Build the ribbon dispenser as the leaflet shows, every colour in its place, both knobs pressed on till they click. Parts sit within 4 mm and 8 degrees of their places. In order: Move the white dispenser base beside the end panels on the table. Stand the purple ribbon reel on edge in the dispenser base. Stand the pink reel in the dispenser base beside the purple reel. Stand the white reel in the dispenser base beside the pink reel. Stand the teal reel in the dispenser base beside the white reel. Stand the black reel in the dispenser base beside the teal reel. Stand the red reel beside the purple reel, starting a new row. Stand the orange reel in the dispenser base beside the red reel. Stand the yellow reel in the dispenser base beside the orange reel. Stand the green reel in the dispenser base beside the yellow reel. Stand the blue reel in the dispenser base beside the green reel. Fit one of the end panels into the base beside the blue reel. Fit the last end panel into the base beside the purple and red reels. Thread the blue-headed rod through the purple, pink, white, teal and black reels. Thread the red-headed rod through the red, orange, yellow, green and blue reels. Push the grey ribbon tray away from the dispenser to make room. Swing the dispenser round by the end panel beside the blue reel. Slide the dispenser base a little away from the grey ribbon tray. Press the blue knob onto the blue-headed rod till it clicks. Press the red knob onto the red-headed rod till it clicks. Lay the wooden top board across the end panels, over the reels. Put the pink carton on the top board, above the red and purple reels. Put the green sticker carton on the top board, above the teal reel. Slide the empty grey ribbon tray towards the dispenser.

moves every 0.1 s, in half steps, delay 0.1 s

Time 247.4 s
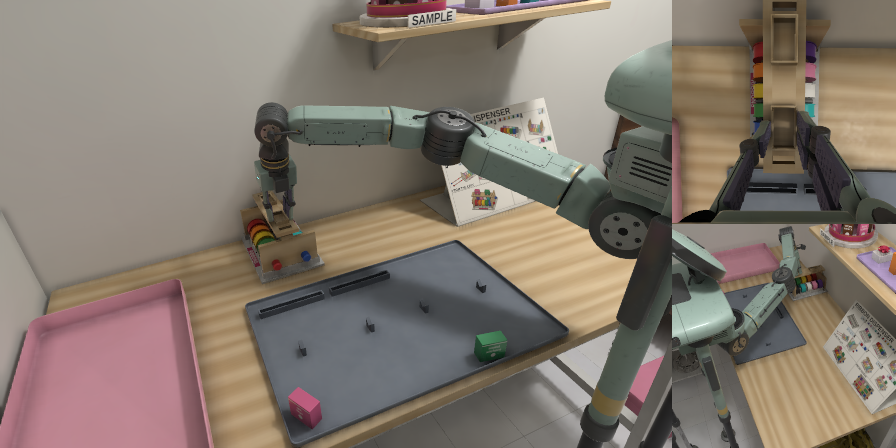C530 R456621486490597524592500540033e552574469

R498510504
R498512504
R500514504
R500514502
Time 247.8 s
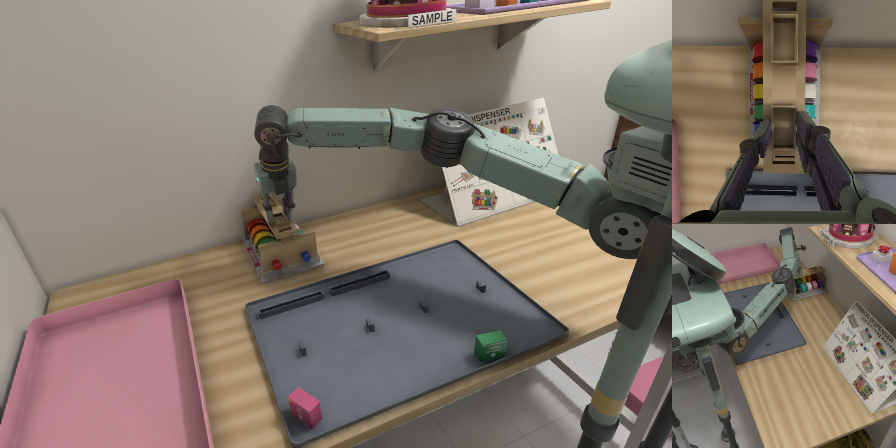C530 R456623487490597524592500540033e552575469

R500510500
R500506500
hold
hold
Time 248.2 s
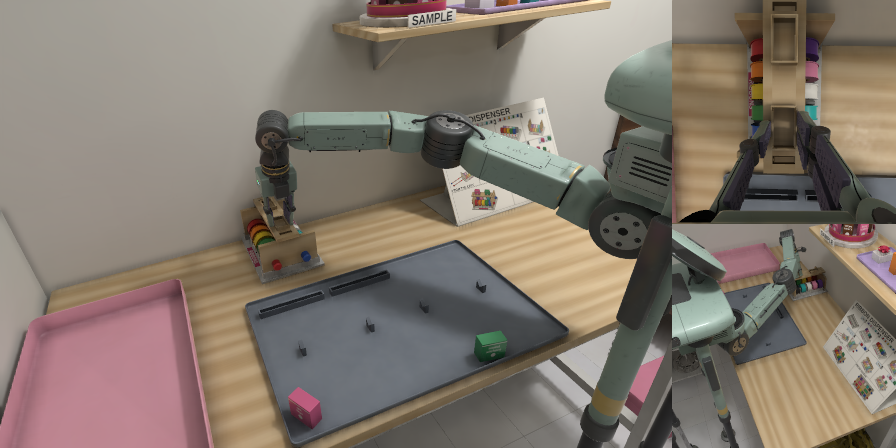C530 R456625487490597524592500540033e552576469

R500500500
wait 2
R500502500
R500506500
R500508500
R500506500500500500512
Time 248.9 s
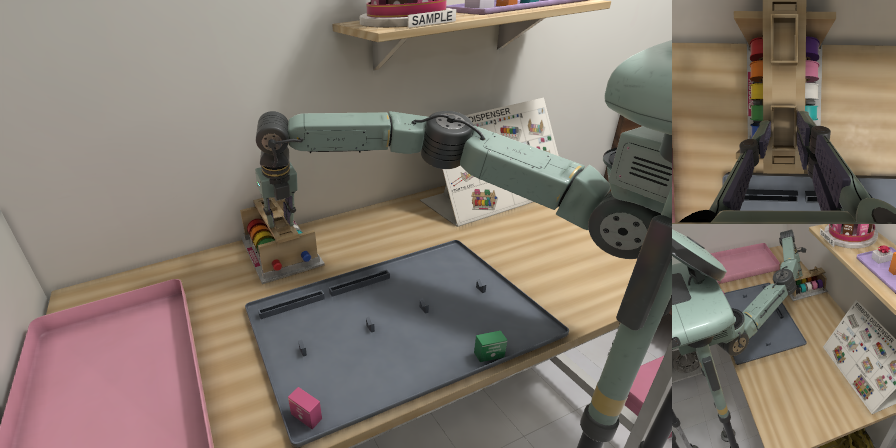C530 R456626487490597524592500540033e552576470

hold
R500502500
hold
hold
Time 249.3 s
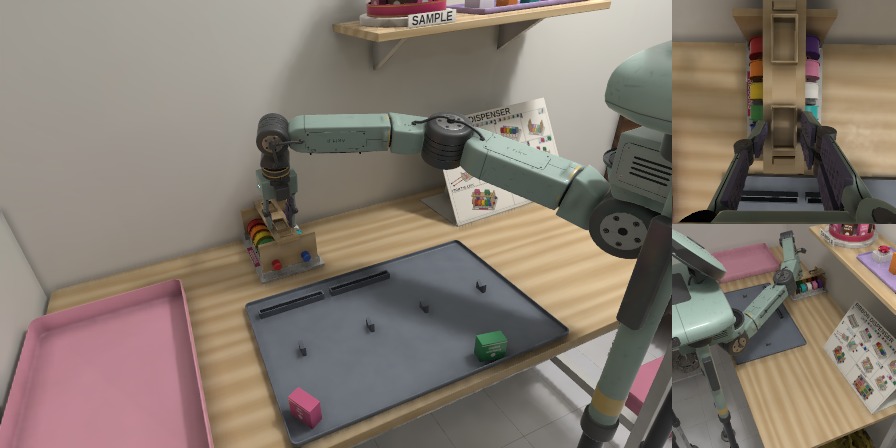C530 R456627487490597524592500540045e552576470

hold
R500488500
R500476496500498500500
R502466488498490498500
R504466478496482498500
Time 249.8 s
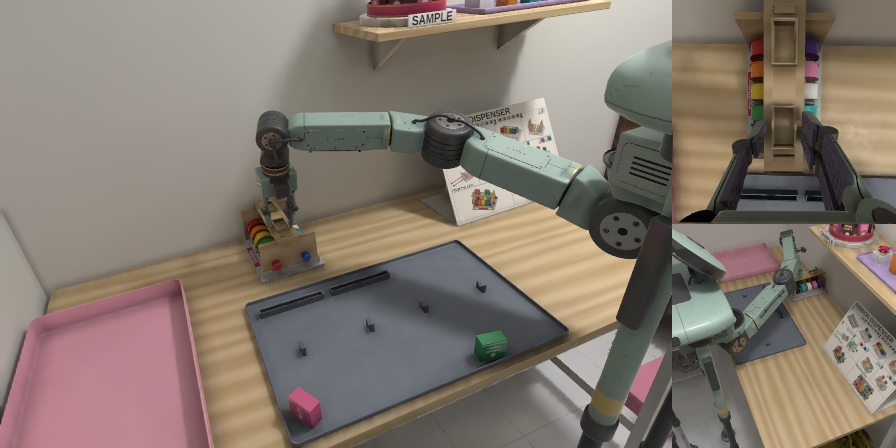C530 R456625487490597524591500540045e552575469

R506478468494472496500
R509490460492466496500
R509500458492462494500
R509502456492462494500
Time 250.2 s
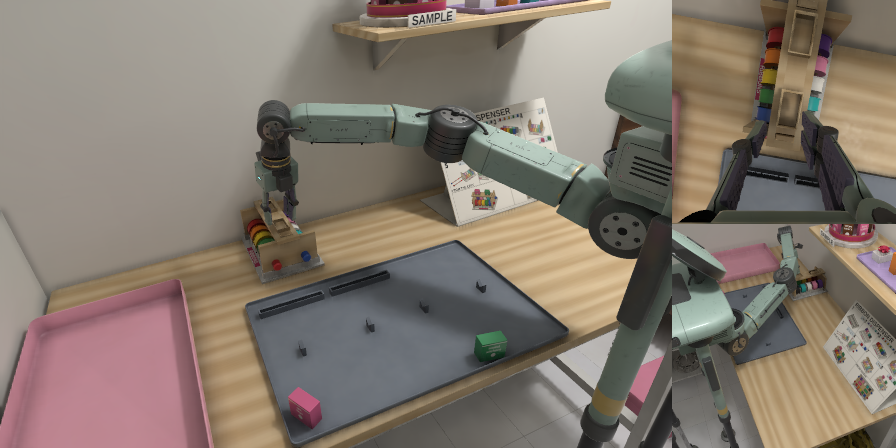C530 R457620480488598518582500557045e554573471

R509504454492460494500
R509502456494462494500
R509504456494462492500
R509502458494464492500
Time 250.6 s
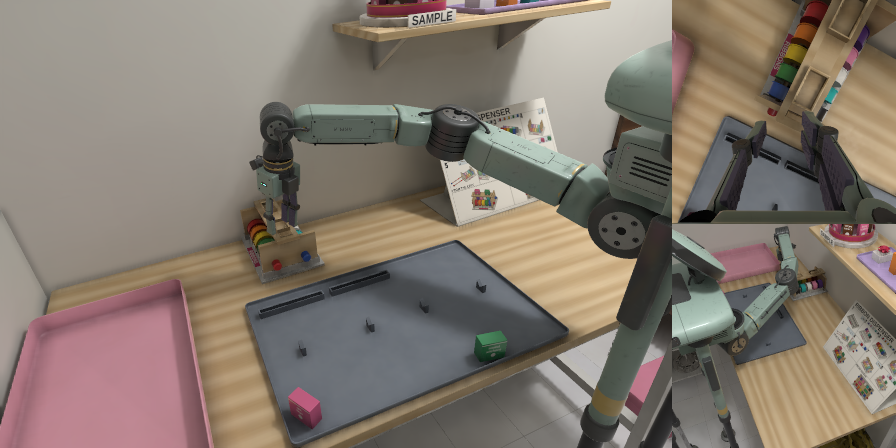C530 R459620471488599510563500578045e556573472

R504502474496478494500
R502502490498492498500
hold
hold
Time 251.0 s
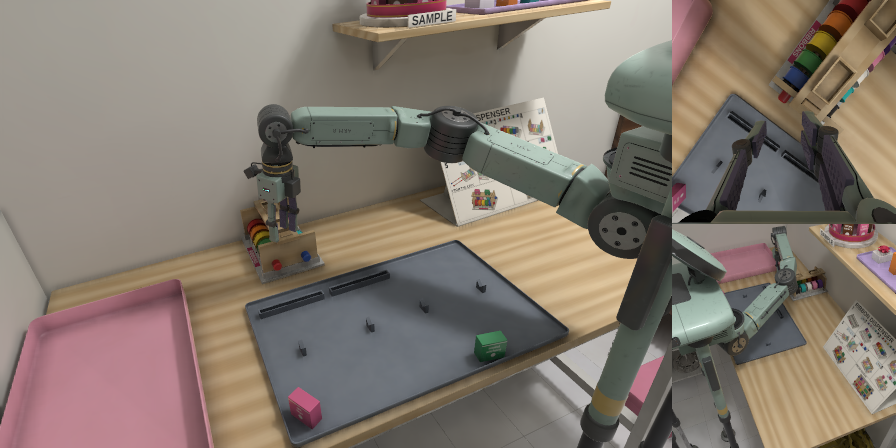C530 R460621465491599505549500587045e555574472

R504500482498484496500
R506502464496468492500
R509502454496460492500
R509502454496462492500
